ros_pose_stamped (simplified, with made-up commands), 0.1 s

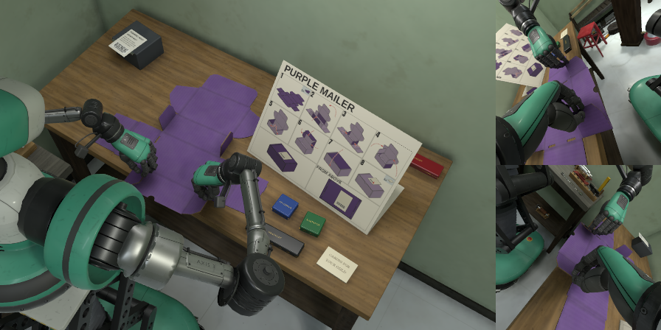R 365 -211 847, 0 0 -100, 1 100 0, 0, tips 15 43 124, 21 54 125, 4 52 124, -12 51 122, -28 53 109. L 361 -1 845, 1 0 -100, -6 100 -1, 4, tips 16 -40 122, 21 -58 125, 4 -60 124, -12 -57 122, -28 -59 109. Base. Camera -241 -602 2103, 50 22 -84, 41 -91 0
right_pose: {position: {x: 0.3647, y: -0.2110, z: 0.8467}, orientation: {x: -0.004, y: -1.000, z: 0.002, w: 0.002}}
right_gripper: {position: 0.0000}
right_thumb: {thumb_x: 0.0154, thumb_y: 0.0434, thumb_z: 0.1236}
right_index: {index_x: 0.0213, index_y: 0.0537, index_z: 0.1250}
right_middle: {middle_x: 0.0042, middle_y: 0.0522, middle_z: 0.1244}
right_ring: {ring_x: -0.0125, ring_y: 0.0506, ring_z: 0.1218}
right_little: {little_x: -0.0278, little_y: 0.0533, little_z: 0.1094}
left_pose: {position: {x: 0.3615, y: -0.0015, z: 0.8454}, orientation: {x: -0.029, y: 1.000, z: -0.003, w: 0.003}}
left_gripper: {position: 0.0044}
left_thumb: {thumb_x: 0.0159, thumb_y: -0.0398, thumb_z: 0.1221}
left_index: {index_x: 0.0211, index_y: -0.0580, index_z: 0.1247}
left_middle: {middle_x: 0.0040, middle_y: -0.0605, middle_z: 0.1243}
left_ring: {ring_x: -0.0121, ring_y: -0.0565, ring_z: 0.1217}
left_little: {little_x: -0.0280, little_y: -0.0591, little_z: 0.1090}
base: {forward: 0.0000, left: 0.0000, turn_left: 0.000}

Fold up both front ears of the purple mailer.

right_pose: {position: {x: 0.3655, y: -0.2063, z: 0.8465}, orientation: {x: -0.004, y: -1.000, z: 0.002, w: 0.003}}
right_thumb: {thumb_x: 0.0161, thumb_y: 0.0485, thumb_z: 0.1218}
right_index: {index_x: 0.0211, index_y: 0.0511, index_z: 0.1241}
right_middle: {middle_x: 0.0040, middle_y: 0.0520, middle_z: 0.1246}
right_ring: {ring_x: -0.0125, ring_y: 0.0510, ring_z: 0.1218}
right_little: {little_x: -0.0277, little_y: 0.0533, little_z: 0.1094}
left_pose: {position: {x: 0.3622, y: 0.0033, z: 0.8451}, orientation: {x: -0.029, y: 1.000, z: -0.002, w: 0.003}}
left_gripper: {position: 0.0040}
left_thumb: {thumb_x: 0.0160, thumb_y: -0.0397, thumb_z: 0.1221}
left_index: {index_x: 0.0210, index_y: -0.0572, index_z: 0.1245}
left_middle: {middle_x: 0.0040, middle_y: -0.0604, middle_z: 0.1245}
base: {forward: 0.0001, left: 0.0000, turn_left: 0.000}
